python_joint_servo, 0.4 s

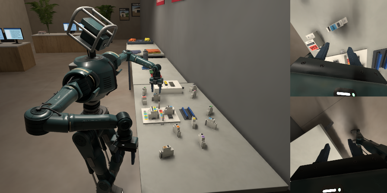R joints 108 91 -120 120 -96 81 -61, 330 -413 145, -1 -1 -100, -100 0 1, 58. L joints 94 88 -109 108 -94 75 98, 358 457 121, 0 0 -100, 98 -21 0, 58. Torso joints 486. Base. Camera 534 -1012 752, -17 89 -42, 98 18 0
right.servo_j([1.891, 1.587, -2.086, 2.090, -1.673, 1.415, -1.063])
right.gripper.move(0.058)
left.servo_j([1.634, 1.540, -1.901, 1.879, -1.648, 1.316, 1.704])
left.gripper.move(0.058)
torso.move(0.486)
base.move(0.000, 0.000, 0.000)

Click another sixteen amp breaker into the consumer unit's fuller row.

left.servo_j([1.578, 1.571, -1.877, 1.727, -1.614, 1.272, 2.152])
